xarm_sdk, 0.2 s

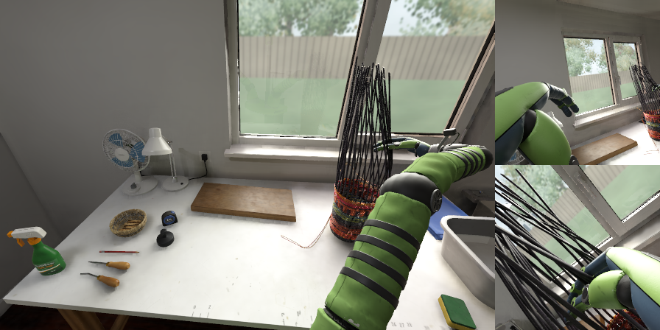R 296 -908 458, 82 51 -27, 53 -85 -1, 3, tips 15 33 146, 23 50 143, 6 50 143. L 666 148 519, -15 -72 -68, -42 67 -61, 118, tips 15 27 141, 23 -110 144, 6 -110 144. Head -40 29. Camera 42 -60 801, 67 -56 -49, -64 -77 0
right.set_servo_cartesian([296.3, -907.9, 458.0, -178.3, -74.6, 30.5])
right.set_gripper_position(18)
right.move_thumb(15.2, 32.6, 145.9)
right.move_index(22.7, 50.2, 143.1)
right.move_middle(5.9, 50.0, 143.3)
left.set_servo_cartesian([665.8, 147.9, 519.2, -138.0, -23.7, -167.4])
left.set_gripper_position(850)
left.move_thumb(15.1, 27.5, 140.9)
left.move_index(23.1, -110.2, 143.8)
left.move_middle(6.1, -110.3, 143.7)
head.move(-40.1, 29.0)

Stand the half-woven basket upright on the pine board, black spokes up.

right.set_servo_cartesian([288.6, -912.9, 469.3, -179.1, -73.0, 31.2])
right.set_gripper_position(16)
right.move_thumb(15.2, 32.1, 145.9)
right.move_index(22.7, 50.2, 144.1)
right.move_middle(5.7, 50.0, 143.5)
